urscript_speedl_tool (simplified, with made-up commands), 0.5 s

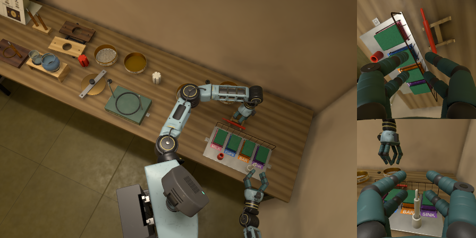R 429 1292 244, 27 0 96, 96 0 -27, 30, tips 18 -23 131, 19 23 131, -19 23 131, -19 -23 131. L 385 1324 550, -8 99 -12, 75 13 65, 24, tips 19 20 131, 19 -20 131, -19 -20 131, -19 20 131. Base. Camera 2283, 4 93 38, 100 -4 0

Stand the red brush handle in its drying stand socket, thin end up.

right: speedl(in_tool([0.000, 0.000, 0.001, 0.00, 0.00, 0.00]), a=5)
right: rq_move(186)
right: set_thumb([0.000, 0.000, 0.000])
right: set_index([0.000, 0.000, 0.000])
right: set_middle([0.000, 0.000, 0.000])
right: set_ring([0.000, 0.000, 0.000])
left: speedl(in_tool([0.057, 0.042, 0.110, 0.20, -0.06, -0.54]), a=5)
left: rq_move(199)
left: set_thumb([0.000, 0.000, 0.000])
left: set_index([0.000, 0.000, 0.000])
left: set_middle([0.000, 0.000, 0.000])
left: set_ring([0.000, 0.000, 0.000])
set_base([0.000, 0.000, 0.000])
